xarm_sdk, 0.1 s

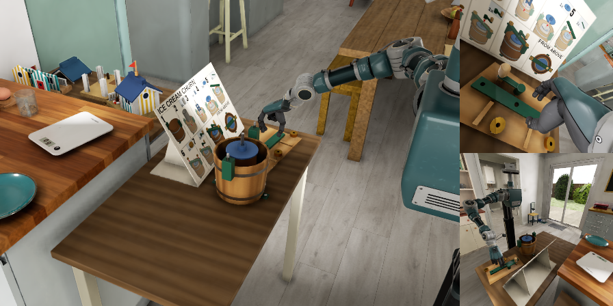R 552 -491 64, 0 1 -100, 99 -17 0, 45, tips 15 17 124, 23 76 125, 6 76 125, -10 40 66, -21 39 60. Base. Camera 136 805 890, 34 -75 -56, -91 -42 2
arm.set_servo_cartesian([552.4, -491.0, 64.1, 179.9, -0.4, 80.5])
arm.set_gripper_position(396)
arm.move_thumb(15.0, 16.6, 124.0)
arm.move_index(23.5, 76.4, 125.3)
arm.move_middle(6.0, 76.3, 125.2)
arm.move_ring(-9.8, 40.1, 66.2)
arm.move_little(-20.9, 39.4, 59.7)
base.move(0.0, 0.0, 0.0)

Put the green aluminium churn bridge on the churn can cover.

arm.set_servo_cartesian([552.9, -491.2, 62.3, 179.9, -0.4, 80.5])
arm.move_thumb(15.2, 16.5, 124.0)
arm.move_index(23.5, 76.5, 125.3)
arm.move_middle(6.0, 76.4, 125.3)
arm.move_ring(-9.9, 39.5, 66.1)
arm.move_little(-21.4, 39.5, 58.9)
base.move(0.0, 0.1, 0.0)
